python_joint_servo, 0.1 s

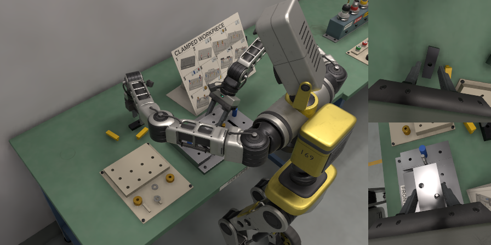R joints 97 24 -102 120 -94 49 12, 331 64 98, 3 50 -87, 100 -7 0, 56. L joints 85 28 -93 53 90 -83 -71, 590 238 38, 0 0 -100, -99 10 0, 43. Torso joints 409. Base. Camera -303 875 1185, 48 -48 -74, -71 -71 1
right.servo_j([1.700, 0.411, -1.780, 2.087, -1.648, 0.861, 0.205])
right.gripper.move(0.056)
left.servo_j([1.487, 0.482, -1.615, 0.920, 1.563, -1.456, -1.236])
left.gripper.move(0.043)
torso.move(0.409)
base.move(0.000, 0.000, 0.000)

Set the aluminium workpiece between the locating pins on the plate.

right.servo_j([1.690, 0.412, -1.787, 2.085, -1.663, 0.855, 0.206])
right.gripper.move(0.046)
left.servo_j([1.487, 0.483, -1.615, 0.922, 1.563, -1.456, -1.235])
